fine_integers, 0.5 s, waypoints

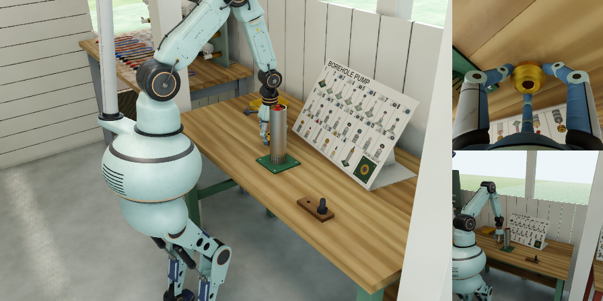R 370 -140 27, 0 1 -100, 98 21 1, 54, tips 0 -35 147, 31 18 147, -30 17 146. Base. Camera -880 -1169 880, 61 62 -49, 69 -72 -6
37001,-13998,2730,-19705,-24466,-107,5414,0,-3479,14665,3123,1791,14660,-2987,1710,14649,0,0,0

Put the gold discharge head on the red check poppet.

36061,-14968,13610,-11914,-29059,-34,3929,0,-2213,14303,1618,876,14170,-1434,823,14095,-1,-2,0
